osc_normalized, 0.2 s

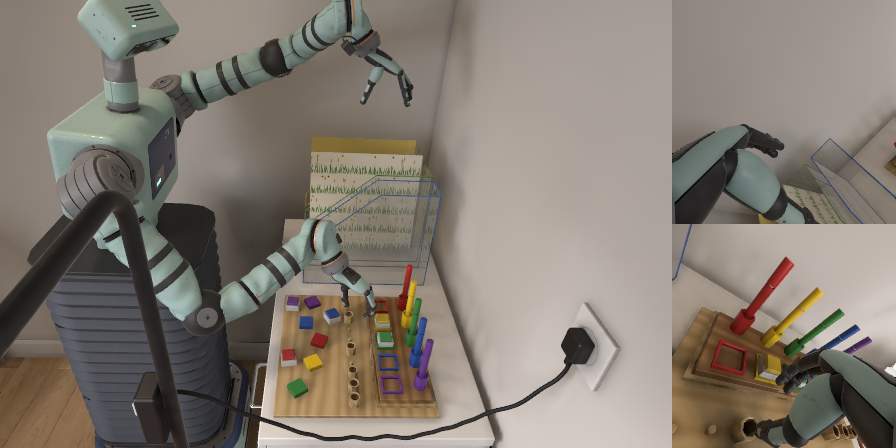R 553 -184 65, 4 0 -100, 84 -54 4, 42, tips 13 12 104, 20 67 106, 5 67 105. L 601 37 490, 0 0 -100, -100 0 0, 81, tips 13 10 103, 18 -89 104, 3 -90 105. Camera 444 -965 799, 5 84 -54, 100 -3 5

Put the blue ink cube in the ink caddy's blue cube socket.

[-0.129, 0.032, -0.009, -0.015, 0.005, -0.352, -0.05, 0.000, 0.000, 0.000, 0.000, 0.000, 0.000, 0.000, 0.000, 0.000, 0.001, 0.002, -0.001, 0.000, 0.000, 0.000, -1.00, 0.000, 0.000, 0.000, 0.000, 0.000, 0.000, 0.000, 0.000, 0.000]
